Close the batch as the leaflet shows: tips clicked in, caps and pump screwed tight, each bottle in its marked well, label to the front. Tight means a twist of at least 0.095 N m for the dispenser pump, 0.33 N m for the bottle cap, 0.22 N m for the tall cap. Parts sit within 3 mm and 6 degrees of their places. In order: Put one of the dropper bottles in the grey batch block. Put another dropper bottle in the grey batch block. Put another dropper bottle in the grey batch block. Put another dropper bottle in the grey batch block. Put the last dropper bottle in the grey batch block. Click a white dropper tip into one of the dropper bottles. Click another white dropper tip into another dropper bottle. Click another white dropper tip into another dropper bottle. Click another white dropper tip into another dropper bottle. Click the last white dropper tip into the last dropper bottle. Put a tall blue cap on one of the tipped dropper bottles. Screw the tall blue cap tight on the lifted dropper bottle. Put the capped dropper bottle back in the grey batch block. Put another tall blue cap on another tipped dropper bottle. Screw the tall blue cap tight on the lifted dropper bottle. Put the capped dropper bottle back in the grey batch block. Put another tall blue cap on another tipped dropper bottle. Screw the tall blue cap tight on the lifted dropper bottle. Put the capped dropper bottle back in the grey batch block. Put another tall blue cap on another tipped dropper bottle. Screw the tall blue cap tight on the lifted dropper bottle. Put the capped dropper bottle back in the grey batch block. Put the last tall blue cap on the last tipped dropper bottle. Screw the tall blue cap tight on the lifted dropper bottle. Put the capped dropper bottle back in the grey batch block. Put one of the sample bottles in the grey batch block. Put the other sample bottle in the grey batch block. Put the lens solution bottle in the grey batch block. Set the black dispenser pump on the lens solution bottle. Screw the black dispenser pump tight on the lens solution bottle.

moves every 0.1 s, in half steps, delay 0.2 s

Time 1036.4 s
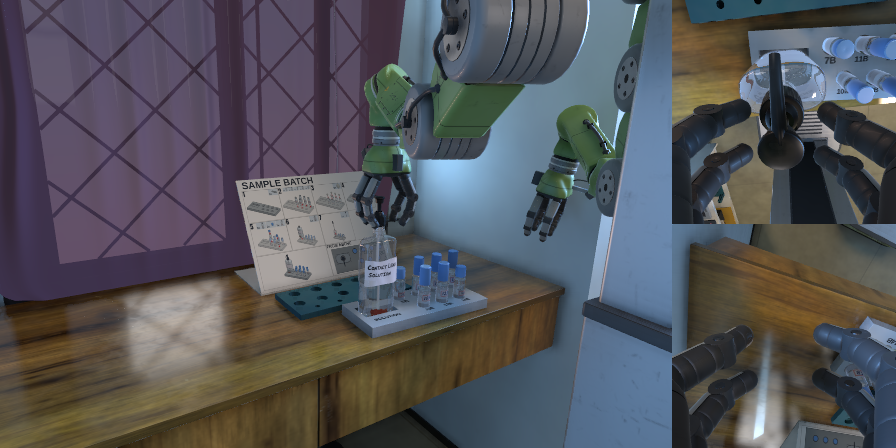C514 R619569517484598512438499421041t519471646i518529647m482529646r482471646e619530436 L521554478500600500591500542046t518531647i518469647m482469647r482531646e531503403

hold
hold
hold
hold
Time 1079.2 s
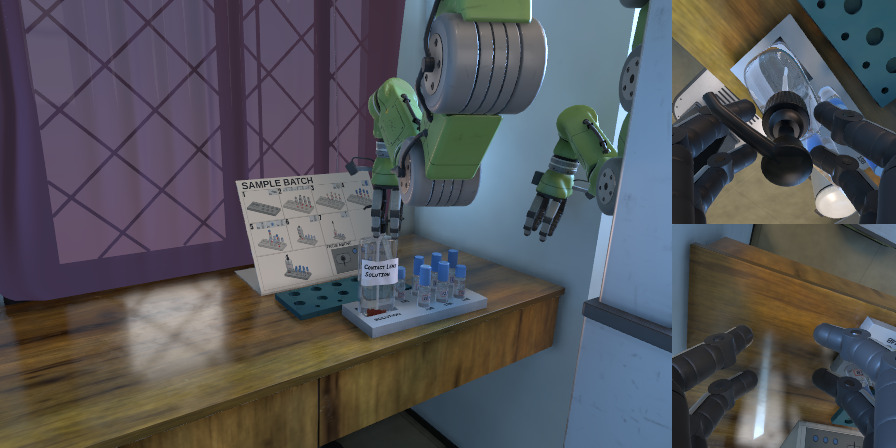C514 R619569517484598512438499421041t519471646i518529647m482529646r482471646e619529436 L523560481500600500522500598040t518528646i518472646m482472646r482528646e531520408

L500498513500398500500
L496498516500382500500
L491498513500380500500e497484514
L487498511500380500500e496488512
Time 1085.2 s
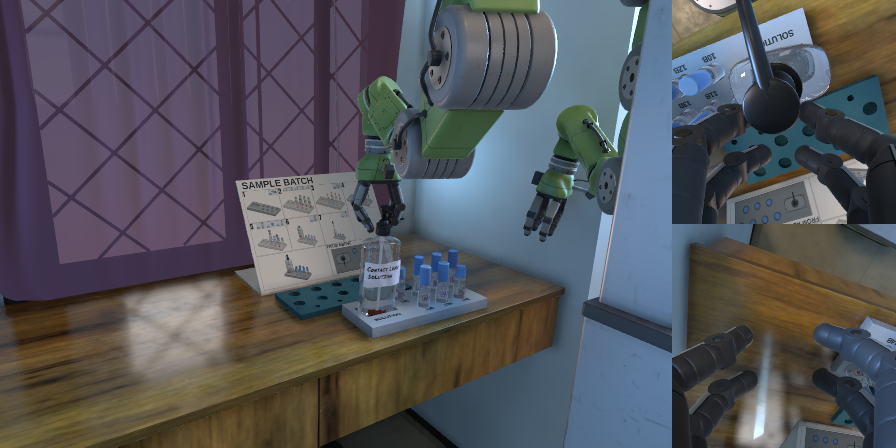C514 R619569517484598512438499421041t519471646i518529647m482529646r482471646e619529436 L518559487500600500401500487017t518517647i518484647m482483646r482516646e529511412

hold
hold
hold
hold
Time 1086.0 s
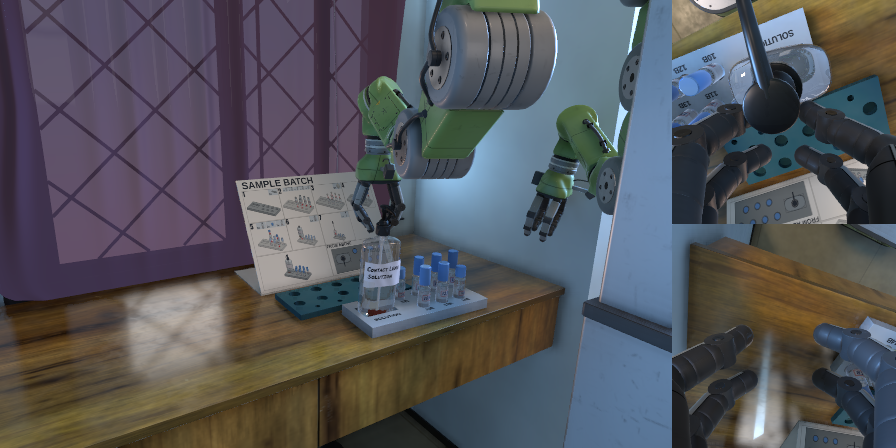C514 R619569517484598512438499421041t519471646i518529647m482529646r482471646e619529436 L518559487500600500401500487017t518517647i518484647m482483646r482516646e529511412

hold
hold
hold
hold
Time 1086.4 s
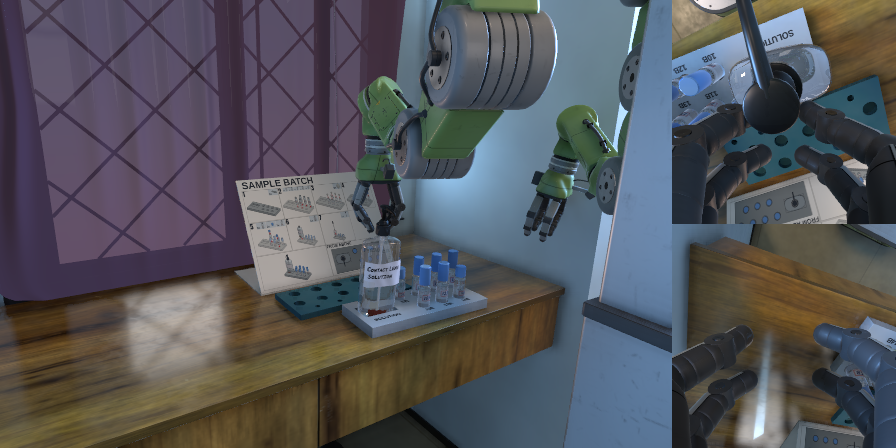C514 R619569517484598512438499421041t519471646i518529647m482529646r482471646e619529436 L518559487500600500401500487017t518517647i518484647m482483646r482516646e529511412

hold
hold
hold
hold
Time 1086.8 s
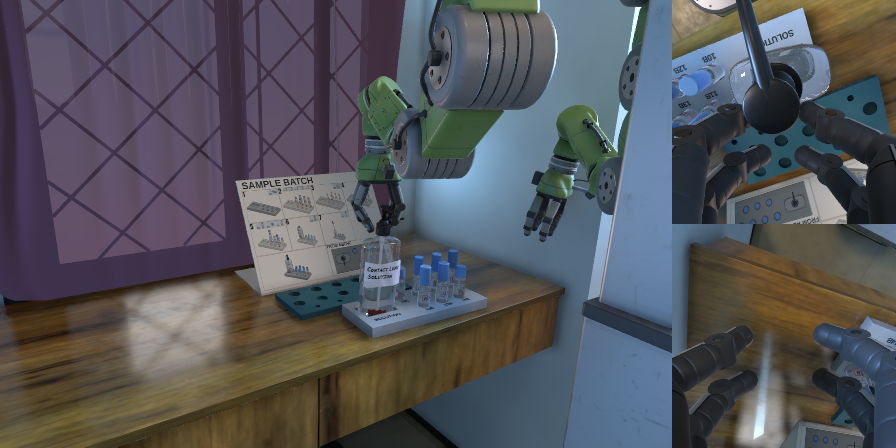C514 R619569517484598512438499421041t519471646i518529647m482529646r482471646e619529436 L518559487500600500401500487017t518517647i518484647m482483646r482516646e529511412

hold
hold
hold
hold
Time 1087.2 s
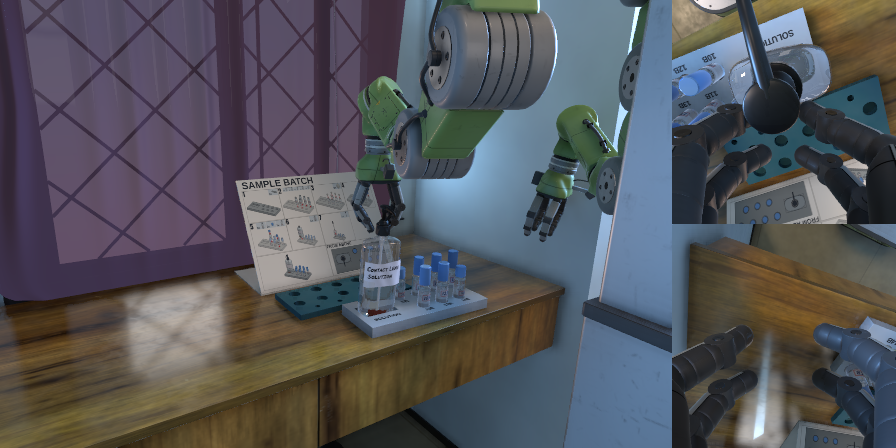C514 R619569517484598512438499421041t519471646i518529647m482529646r482471646e619529436 L518559487500600500401500487017t518517647i518484647m482483646r482516646e529511412

hold
hold
hold
hold
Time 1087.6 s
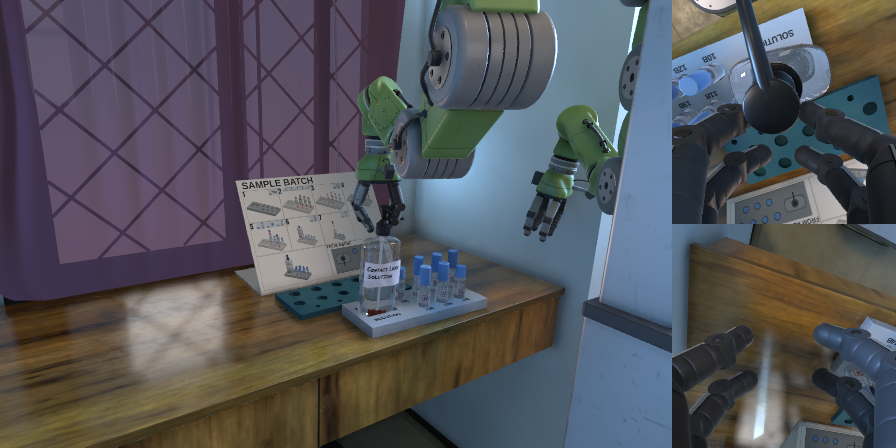C514 R619569517484598512438499421041t519471646i518529647m482529646r482471646e619529436 L518559487500600500401500487017t518517647i518484647m482483646r482516646e529511412

Lt500501500i500499500m500499500r500501500
Lt500502500i500497500m500498500r500503500
hold
Li500498500
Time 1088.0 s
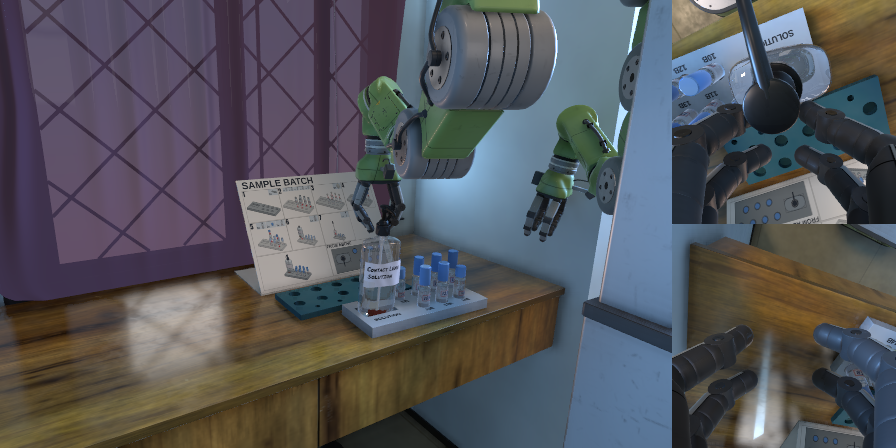C514 R619569517484598512438499421041t519471646i518529647m482529646r482471646e619529436 L518559487500600500401500487018t518517647i518483647m482483646r482516646e529511412

Lm500499500
Lt500503500i500498500m500497500r500502500
hold
Lt500502500m500498500
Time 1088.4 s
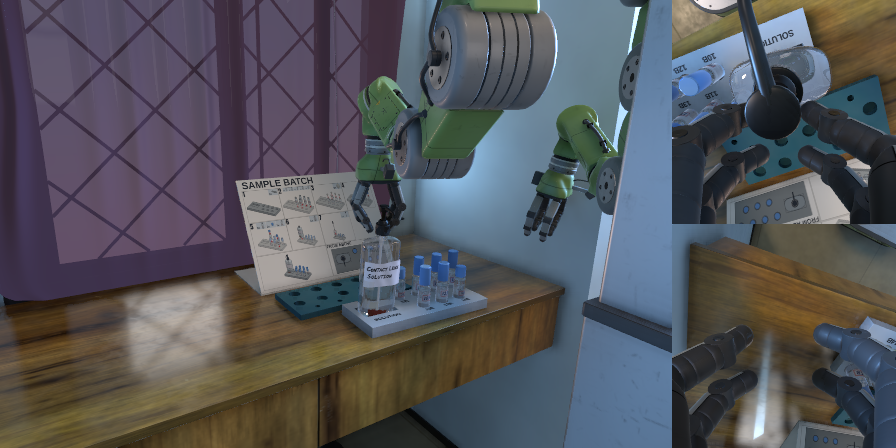C514 R619569517484598512438499421041t519471646i518529647m482529646r482471646e619529436 L518559487500600500401500487022t518519647i518481647m482482646r482519646e529511412

hold
Lt500502500i500498500m500498500r500502500
hold
Lr500502500
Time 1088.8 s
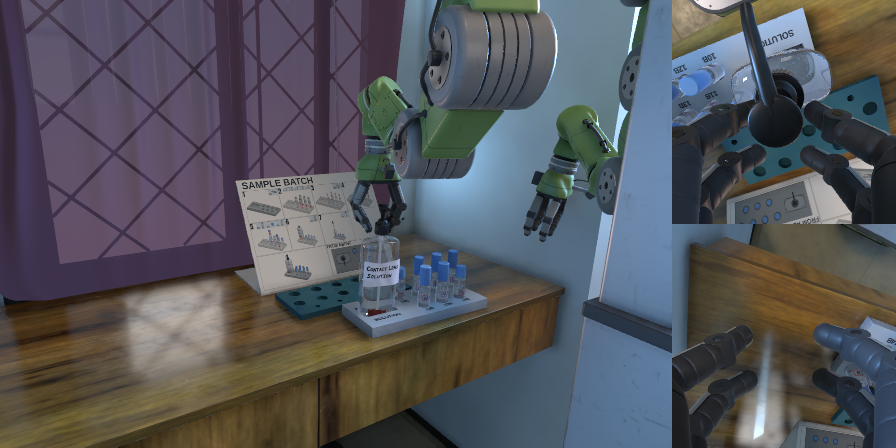C514 R619569517484598512438499421041t519471646i518529647m482529646r482471646e619529436 L518559487500600500401500487026t518521647i518479647m482479646r482521646e529511412

hold
Lt500503500i500497500m500496500r500504500
Li500497500
Lm500497500
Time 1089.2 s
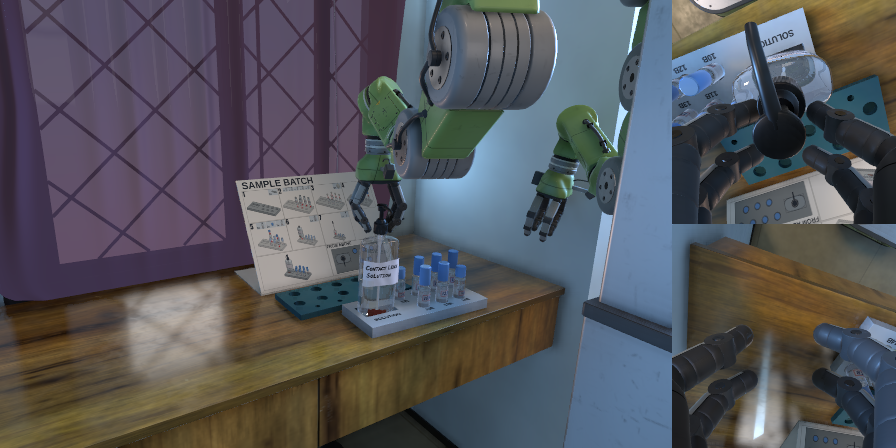C514 R619569517484598512438499421041t519471646i518529647m482529646r482471646e619529436 L518559487500600500401500487030t518523647i518477647m482477647r482523647e529511412

Li500499500m500499500r500501500
Lt500503500i500496500m500497500r500503500
hold
hold
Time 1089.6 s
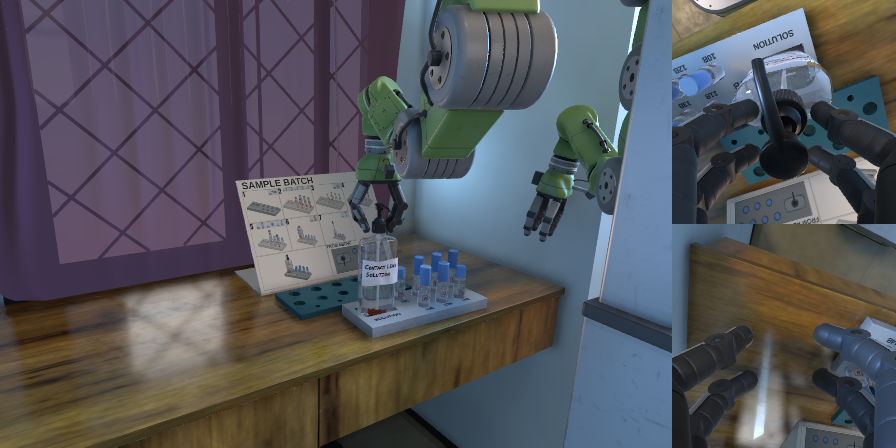C514 R619569517484598512438499421041t519471646i518529647m482529646r482471646e619529436 L518559487500600500401500487035t518526647i518475647m482474647r482526647e529511412

hold
hold
hold
hold
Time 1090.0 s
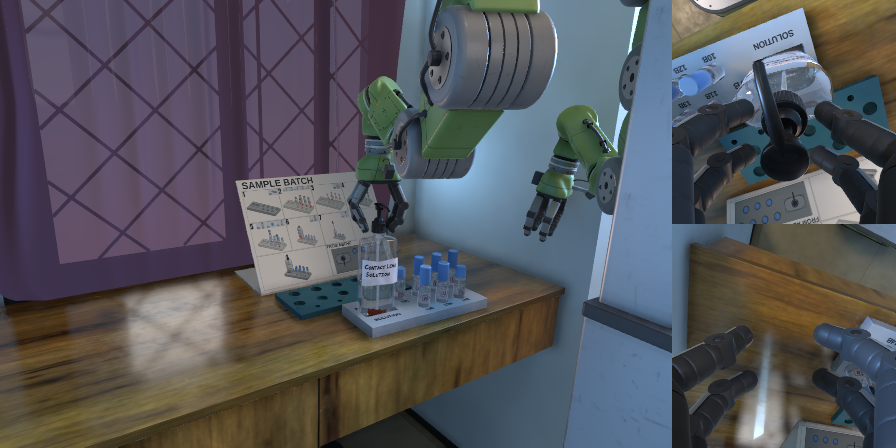C514 R619569517484598512438499421041t519471646i518529647m482529646r482471646e619529436 L518559487500600500401500487042t518528647i518471647m482471647r482528647e529511412

hold
hold
hold
hold
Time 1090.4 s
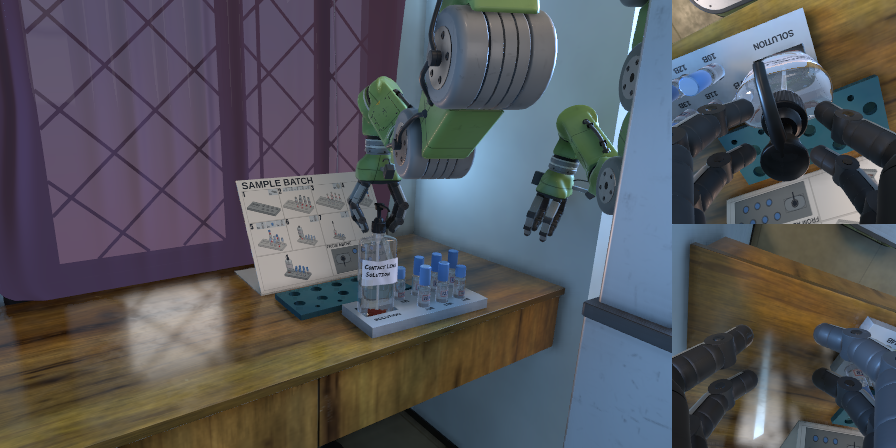C514 R619569517484598512438499421041t519471646i518529647m482529646r482471646e619529436 L518559487500600500401500487042t518528647i518471647m482471647r482529647e529511412

hold
hold
hold
hold
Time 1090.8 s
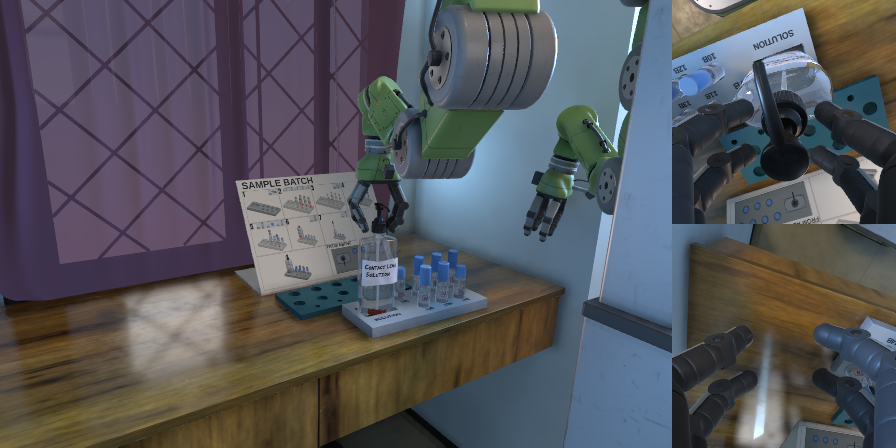C514 R619569517484598512438499421041t519471646i518529647m482529646r482471646e619529436 L518559487500600500401500487042t518528647i518471647m482471647r482529647e529511412

hold
hold
hold
hold
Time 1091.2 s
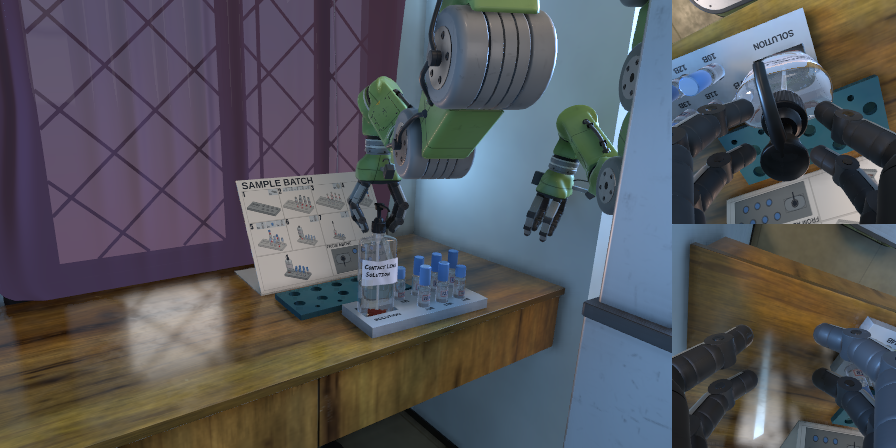C514 R619569517484598512438499421041t519471646i518529647m482529646r482471646e619529436 L518559487500600500401500487042t518528647i518471647m482471647r482529647e529511412

hold
hold
hold
hold
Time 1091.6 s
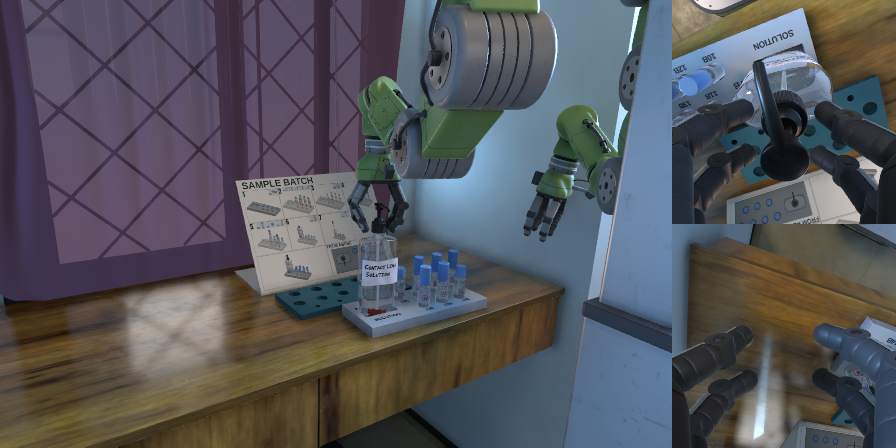C514 R619569517484598512438499421041t519471646i518529647m482529646r482471646e619529436 L518559487500600500401500487042t518528647i518471647m482471647r482529647e529511412

hold
hold
hold
hold
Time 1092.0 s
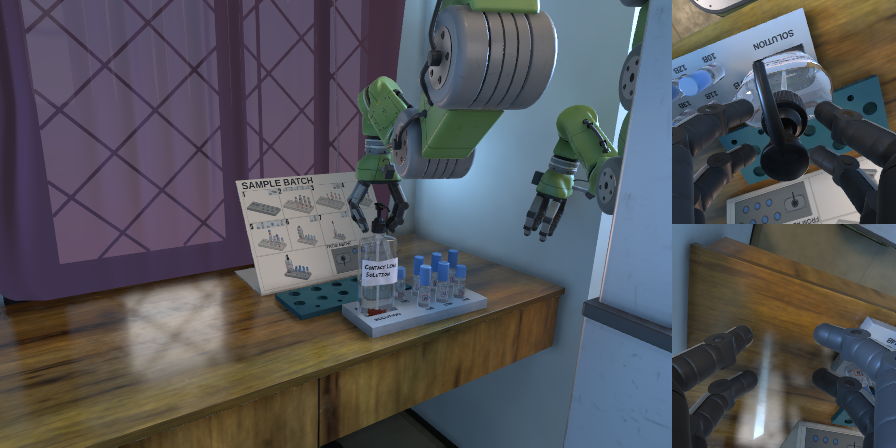C514 R619569517484598512438499421041t519471646i518529647m482529646r482471646e619529436 L518559487500600500401500487042t518528647i518471647m482471647r482529647e529511412

hold
hold
hold
hold
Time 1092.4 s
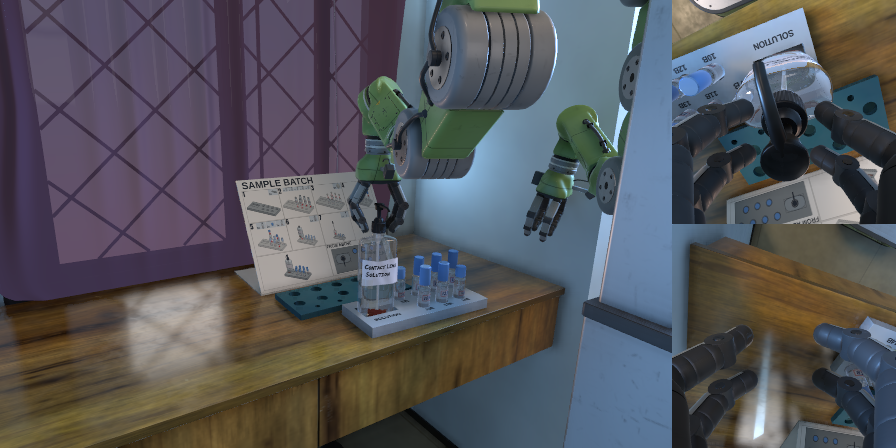C514 R619569517484598512438499421041t519471646i518529647m482529646r482471646e619529436 L518559487500600500401500487042t518528647i518471647m482471647r482529647e529511412

hold
hold
hold
hold
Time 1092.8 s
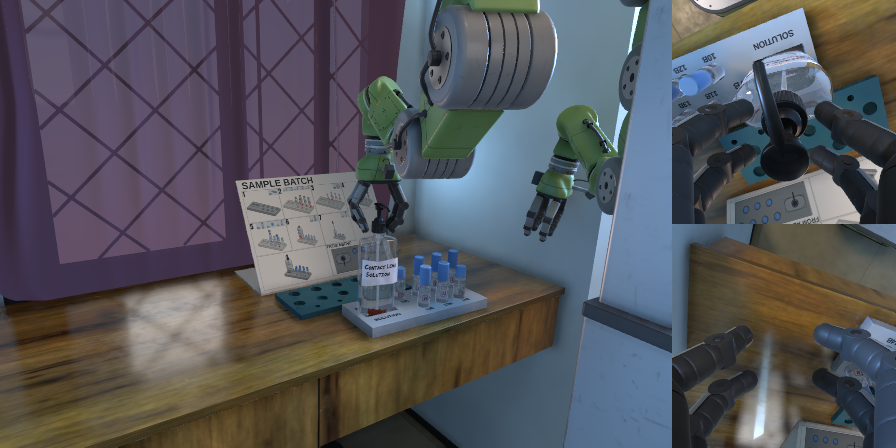C514 R619569517484598512438499421041t519471646i518529647m482529646r482471646e619529436 L518559487500600500401500487042t518528647i518471647m482471647r482529647e529511412

hold
hold
hold
hold
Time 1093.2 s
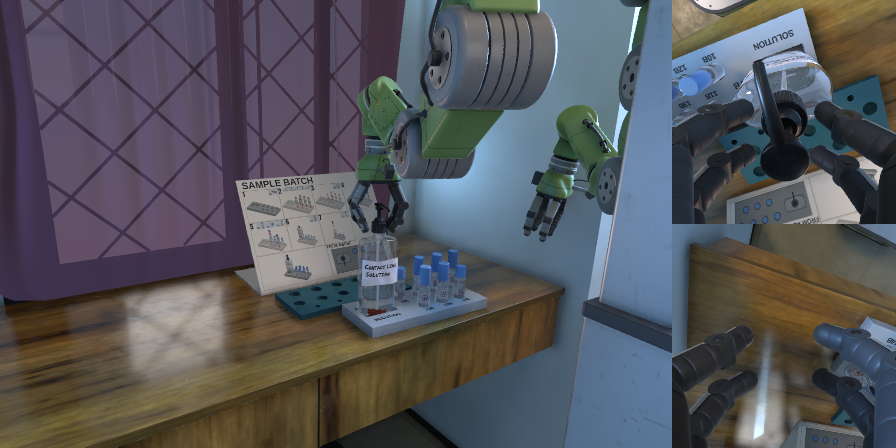C514 R619569517484598512438499421041t519471646i518529647m482529646r482471646e619529436 L518559487500600500401500487042t518528647i518471647m482471647r482529647e529511412

hold
hold
hold
hold
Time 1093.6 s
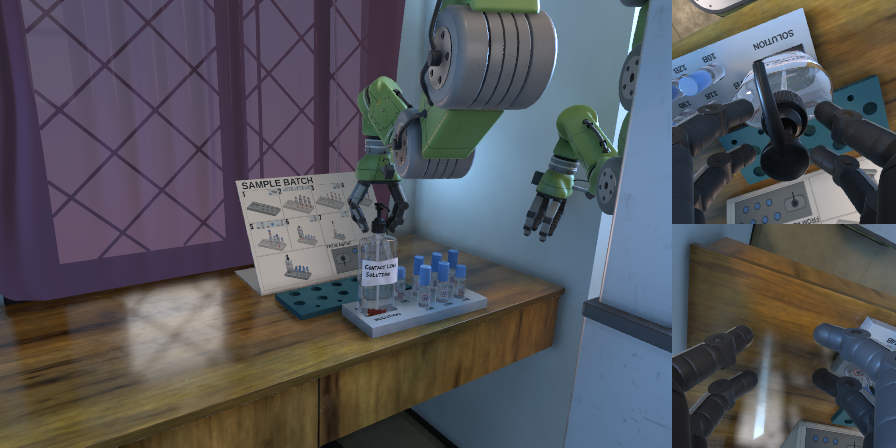C514 R619569517484598512438499421041t519471646i518529647m482529646r482471646e619529436 L518559487500600500401500487042t518528647i518471647m482471647r482529647e529511412

hold
hold
hold
hold
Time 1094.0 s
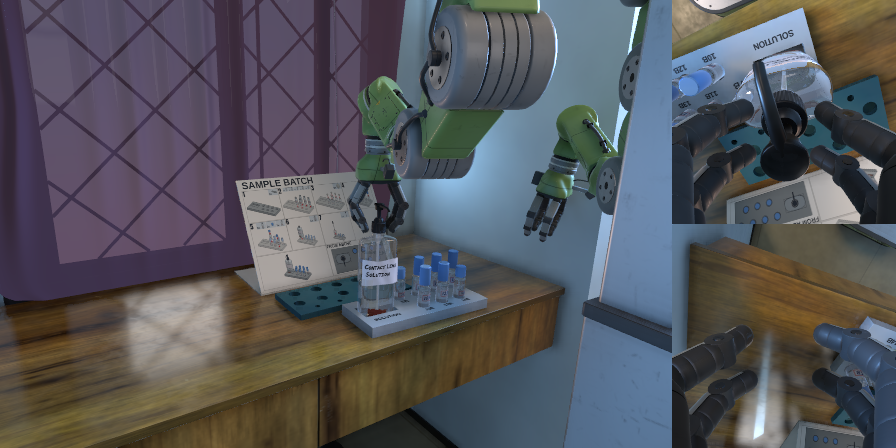C514 R619569517484598512438499421041t519471646i518529647m482529646r482471646e619529436 L518559487500600500401500487042t518528647i518471647m482471647r482529647e529511412

hold
hold
hold
hold
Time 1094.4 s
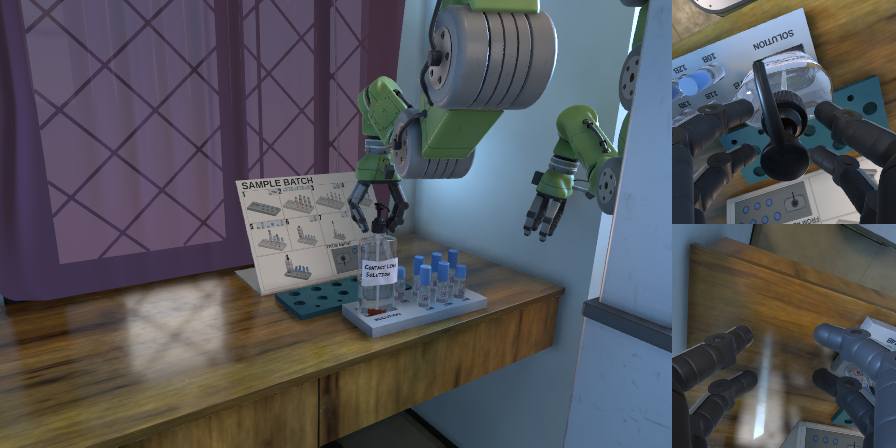C514 R619569517484598512438499421041t519471646i518529647m482529646r482471646e619529436 L518559487500600500401500487042t518528647i518471647m482471647r482529647e529511412

hold
hold
hold
hold
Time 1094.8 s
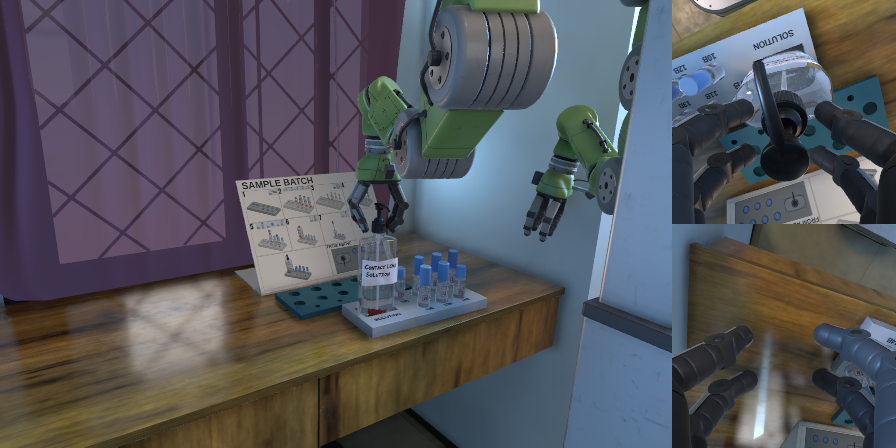C514 R619569517484598512438499421041t519471646i518529647m482529646r482471646e619529436 L518559487500600500401500487042t518528647i518471647m482471647r482529647e529511412

hold
hold
hold
hold
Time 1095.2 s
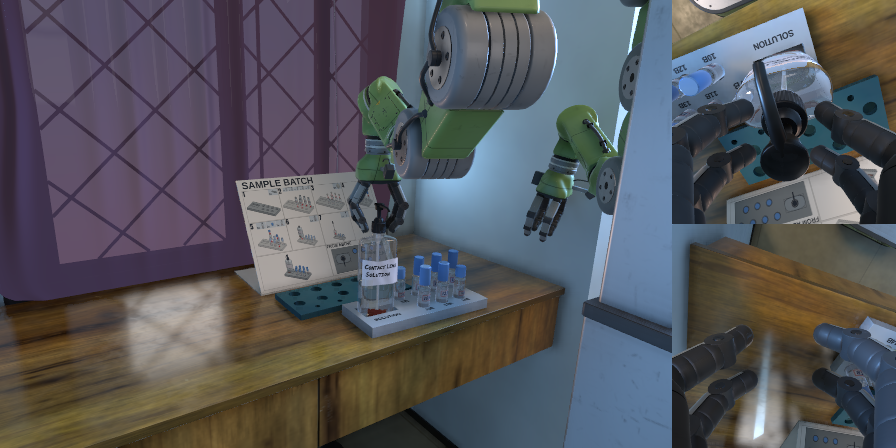C514 R619569517484598512438499421041t519471646i518529647m482529646r482471646e619529436 L518559487500600500401500487042t518528647i518471647m482471647r482529647e529511412

hold
hold
hold
hold
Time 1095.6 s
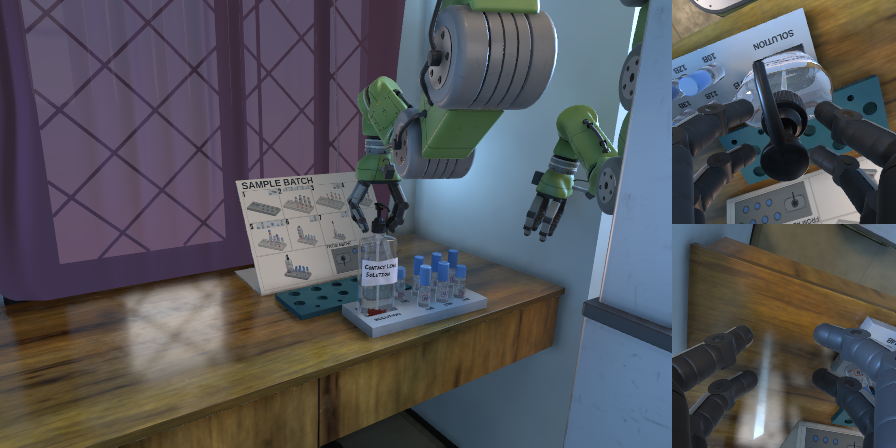C514 R619569517484598512438499421041t519471646i518529647m482529646r482471646e619529436 L518559487500600500401500487042t518528647i518471647m482471647r482529647e529511412

hold
hold
hold
hold
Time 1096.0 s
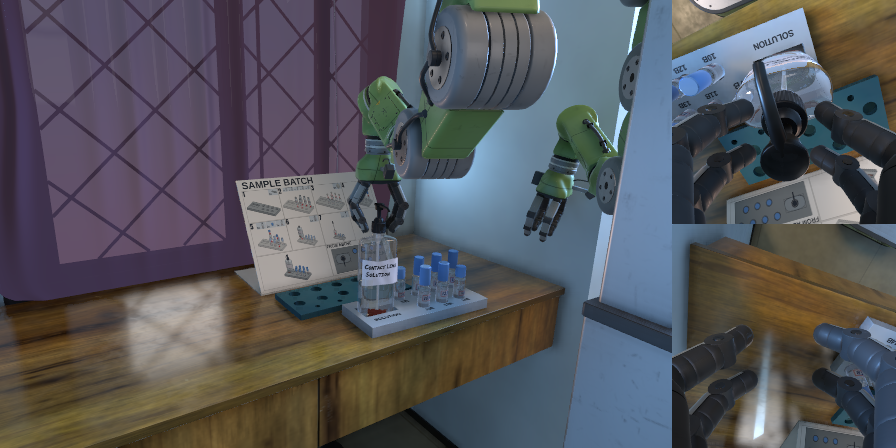C514 R619569517484598512438499421041t519471646i518529647m482529646r482471646e619529436 L518559487500600500401500487042t518528647i518471647m482471647r482529647e529511412

hold
hold
hold
hold
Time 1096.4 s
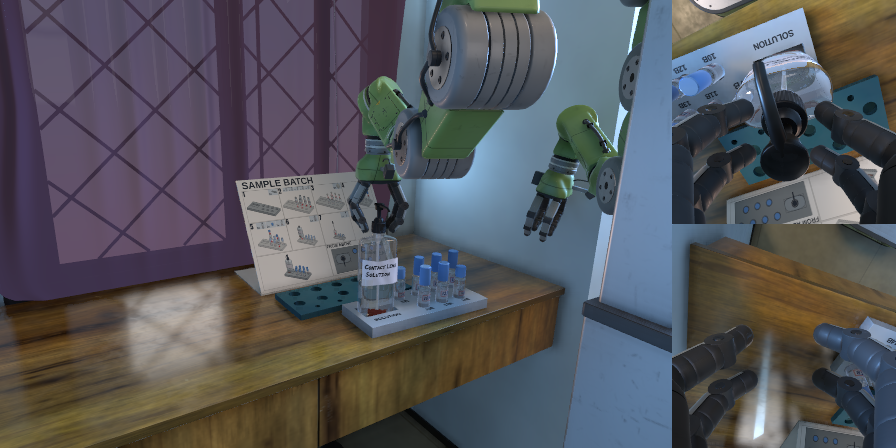C514 R619569517484598512438499421041t519471646i518529647m482529646r482471646e619529436 L518559487500600500401500487042t518528647i518471647m482471647r482529647e529511412

hold
hold
hold
hold
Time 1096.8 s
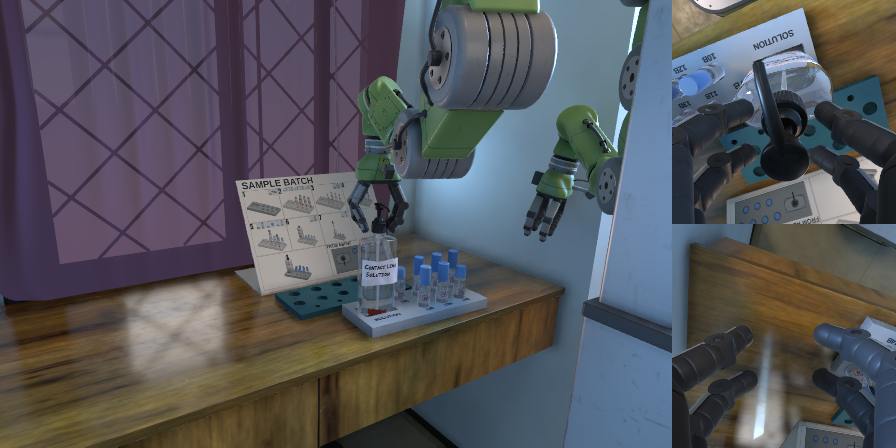C514 R619569517484598512438499421041t519471646i518529647m482529646r482471646e619529436 L518559487500600500401500487042t518528647i518471647m482471647r482529647e529511412

hold
hold
hold
hold
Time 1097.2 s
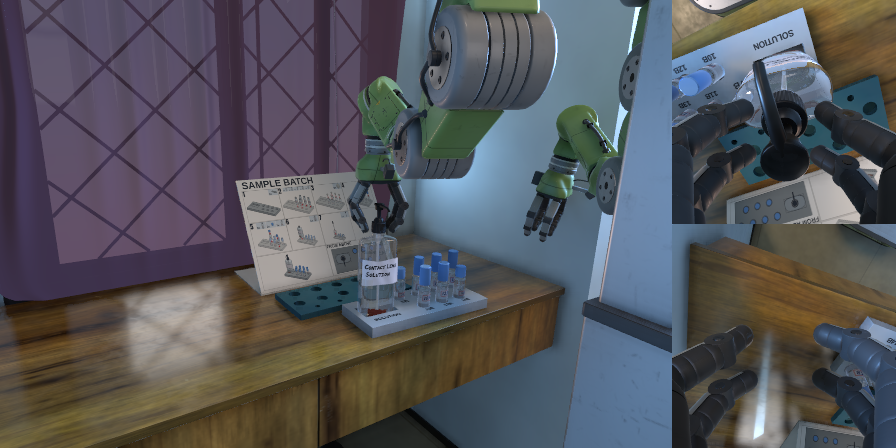C514 R619569517484598512438499421041t519471646i518529647m482529646r482471646e619529436 L518559487500600500401500487042t518528647i518471647m482471647r482529647e529511412

hold
hold
hold
hold
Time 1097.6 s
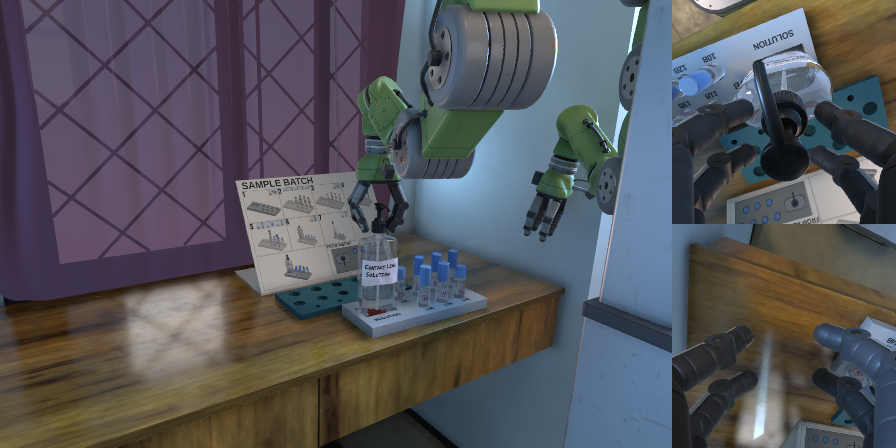C514 R619569517484598512438499421041t519471646i518529647m482529646r482471646e619529436 L518559487500600500401500487042t518528647i518471647m482471647r482529647e529511412

hold
hold
hold
L501496498
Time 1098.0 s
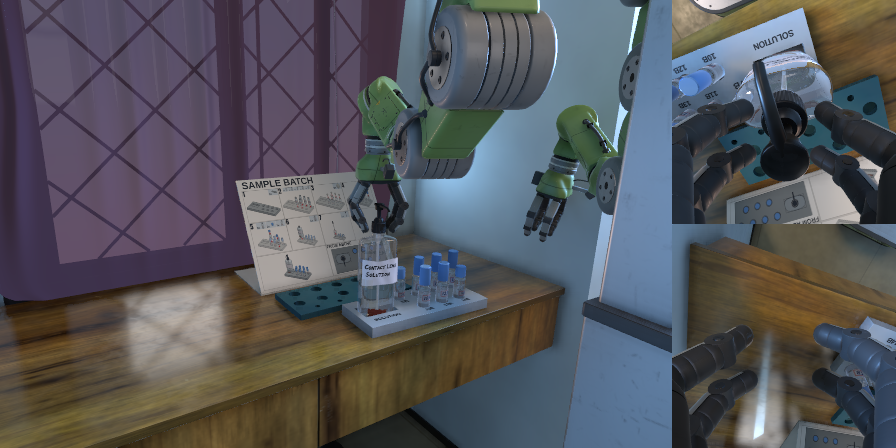C514 R619569517484598512438499421041t519471646i518529647m482529646r482471646e619529436 L518559487500600500401500487042t518528647i518471647m482471647r482529647e529511412

Lt500496500i500503500m500503500r500497500
L501496498t500491500i500509500m500508500r500492500
Lt500496500i500503500m500503500r500497500
Lt500491498i500513497m500513497r500487497
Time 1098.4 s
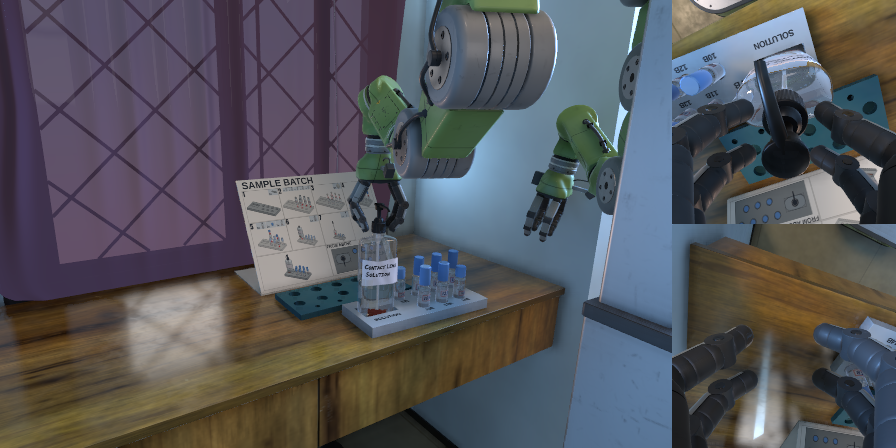C514 R619569517484598512438499421041t519471646i518529647m482529646r482471646e619529436 L518558487500600500401500487041t518528647i518471647m482472647r482528647e529511412

Lt500483493i500525490m500525490r500475490
Lt500473487i500537481m500537481r500464481
L501498498501508498500t500473486i500536480m500530483r500470483
L506498497501548498500t500472487i500538480m500521489r500479489
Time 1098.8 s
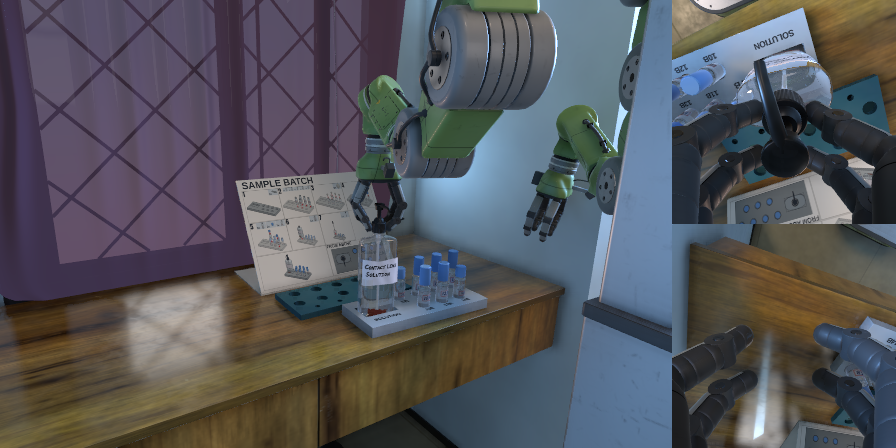C514 R619569517484598512438499421041t519471646i518529647m482529646r482471646e619529436 L518558487500600500401500487025t518520646i518480646m482485644r482515644e529511412

L513500498500582500500
L511500497500566500500
L505498496500528500500t499474488
Lt498476490i500534484m500517491r500483491
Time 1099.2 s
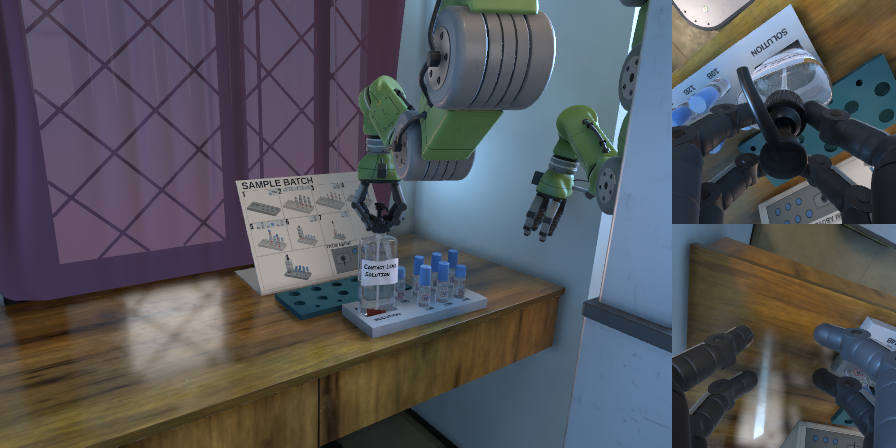C514 R619569517484598512438499421041t519471646i518529647m482529646r482471646e619529436 L520559487500600500401500517022t519519645i518480645m482495640r482505640e530512412

L501500498t498477490i500533484
Lt499479491i501529486m500513493r500487493
Lt499480492i501529487
Lt499481492i501528488m500512494r500488494
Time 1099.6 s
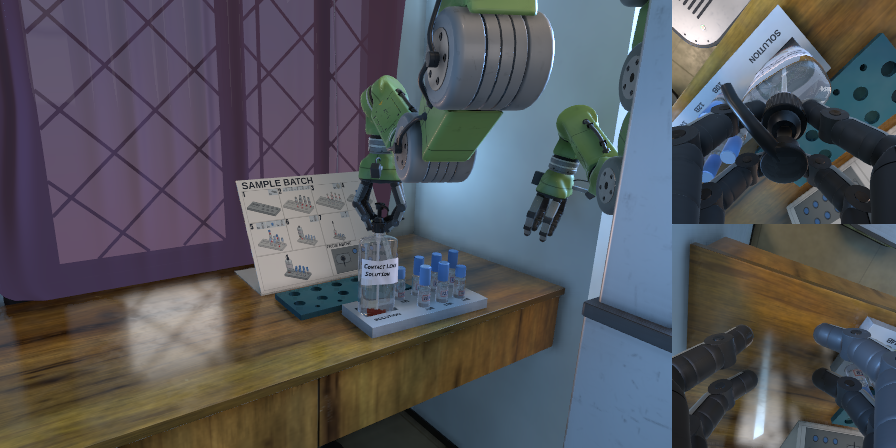C514 R619569517484598512438499421041t519471646i518529647m482529646r482471646e619529436 L520558487500600500404500528022t520518646i518481646m482495641r482505641e530512412

Lt499482493i501527489m500510495r500490495
Li501526489
Li501526489
Li501526489
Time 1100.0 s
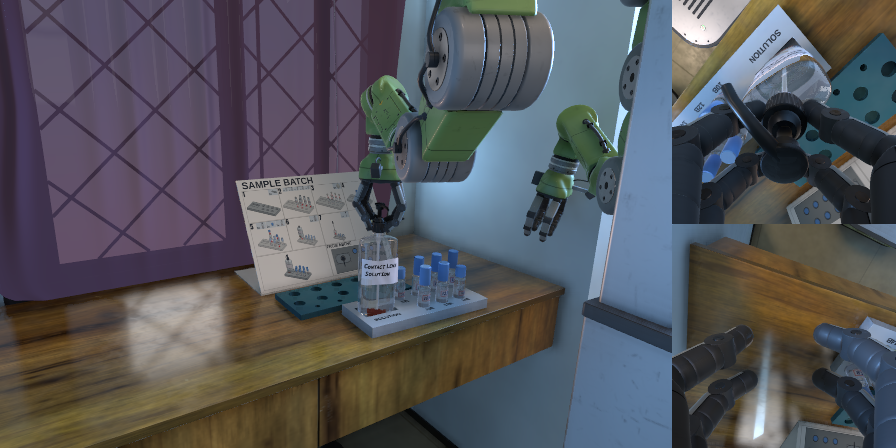C514 R619569517484598512438499421041t519471646i518529647m482529646r482471646e619529436 L520558487500600500404500528022t520519646i518481646m482495641r482505641e530512412

Li501525489m500510495r500490495
L499500497500500500500i502525489
L496500498500472500500t498482493i502525490r500491496
L489500499500434500500i502525490m500509496
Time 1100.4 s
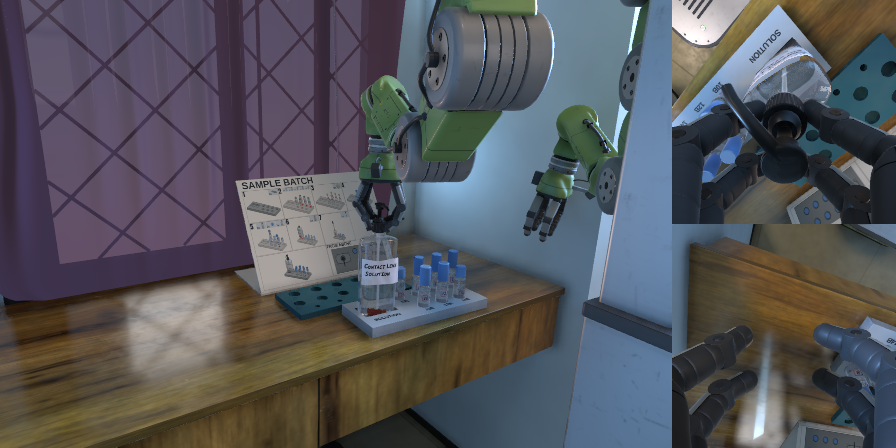C514 R619569517484598512438499421041t519471646i518529647m482529646r482471646e619529436 L520558487500600500404500528022t520519646i518481646m482494641r482505641e530512412

L491500500502438501500t499483493i502525490
L494500499502470501500i502524490
L498500499500492500500i502524490m500508496r500492496
Li502524490
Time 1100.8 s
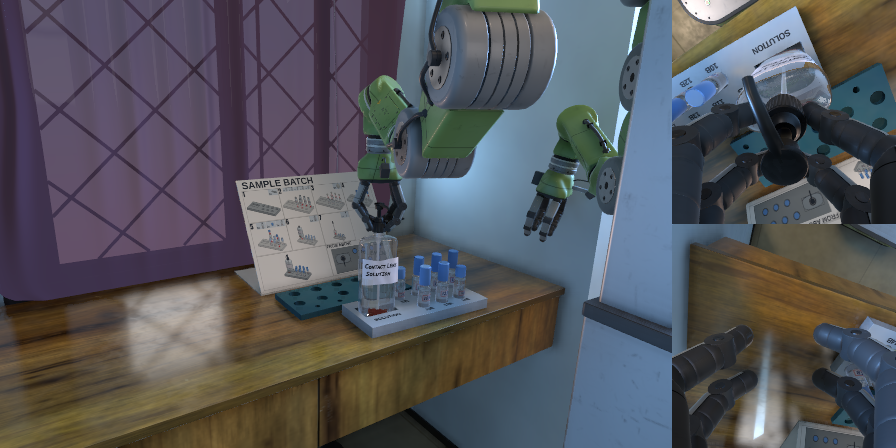C514 R619569517484598512438499421041t519471646i518529647m482529646r482471646e619529436 L519558487500600500400500496023t518519646i518480646m482494642r482506642e530510412

Li502524490
L499500497i502524490
Li502524490
Li502524490
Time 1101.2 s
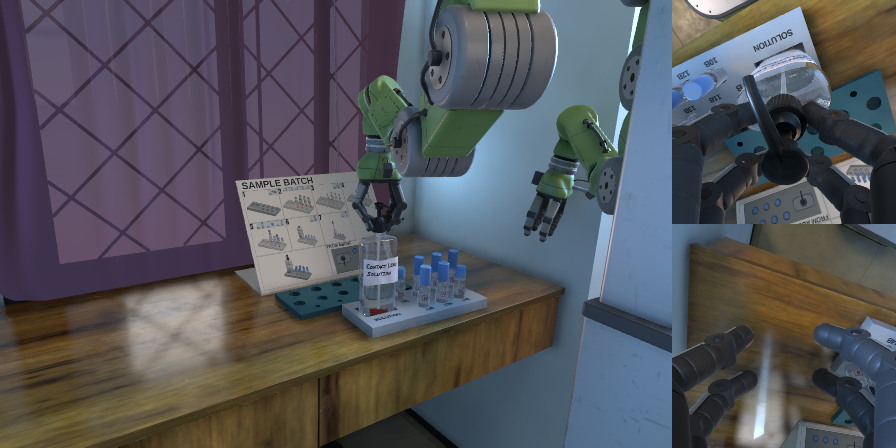C514 R619570517484598512438499421041t519471646i518529647m482529646r482471646e619529436 L519558487500600499400500493023t518519646i518480646m482494642r482506642e529510412

Li502524490
Li502524490
Li502524490
Li502524490
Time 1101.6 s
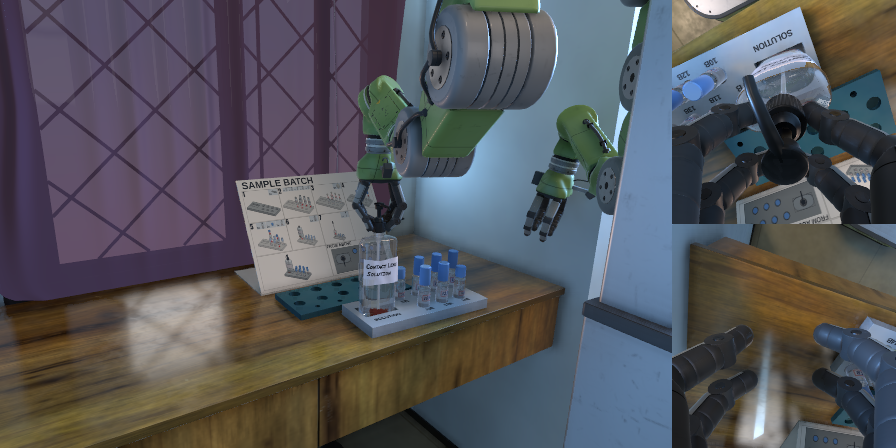C514 R619569517484598512438499421041t519471646i518529647m482529646r482471646e619529436 L519558487500600500400500493023t518519646i518480646m482494642r482506642e529510412

Li502524490
L499500497502498501500t500484494i501524490
L499500497502492501500i501524490
L497500496500486500500i501524490
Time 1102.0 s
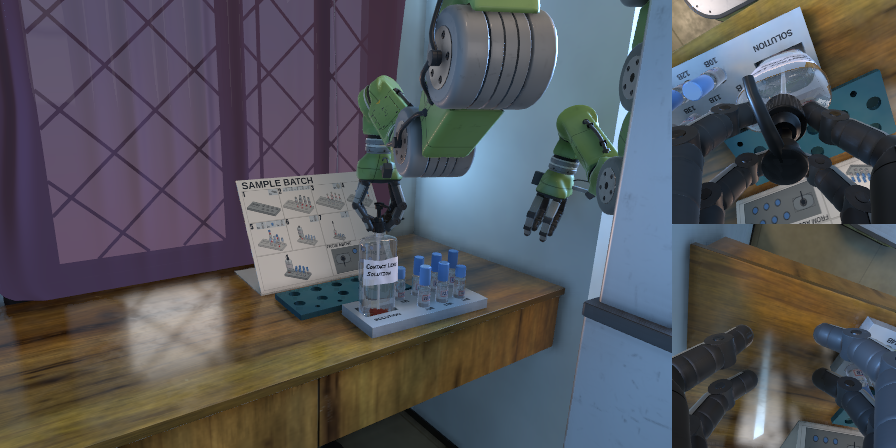C514 R619570517484598512438499421041t519471646i518529647m482529646r482471646e619529436 L519558487500600499400500493023t518519646i518480646m482494642r482506642e529510412

Li501524490
L498500499500496500500i501523490
Li501523490
L499500497i501523491
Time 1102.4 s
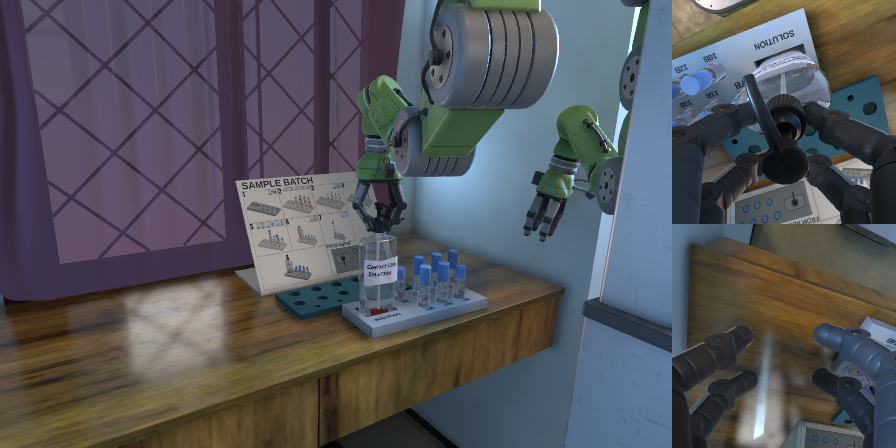C514 R619569517484598512438499421041t519471646i518529647m482529646r482471646e619529436 L518558487500600500401500486023t518519646i518480646m482494642r482506642e529510412

hold
hold
hold
hold
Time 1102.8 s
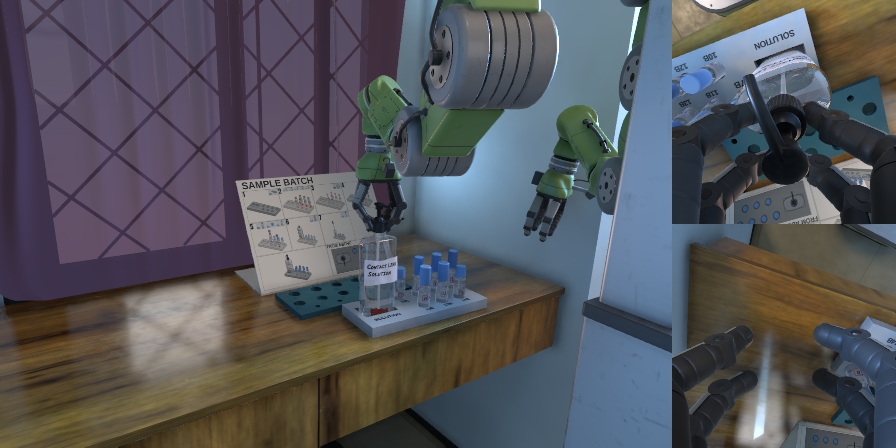C514 R619570517484598512438499421041t519471646i518529647m482529646r482471646e619529436 L518558487500600500401500486023t518519646i518480646m482494642r482506642e529510412

hold
hold
hold
Lt501485495i501522492m500507497r500493497
